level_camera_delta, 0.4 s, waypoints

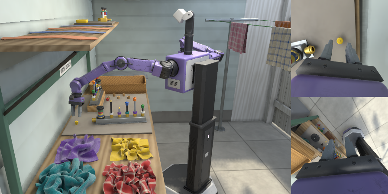R 360 476 2298, 0 100 0, 91 0 -42, 33. L -475 668 1521, -5 98 -20, -96 1 28, 40. Base. Camera 749, 0 33 94, 100 0 0

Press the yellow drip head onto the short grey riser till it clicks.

R501500500 L499511499500499501500
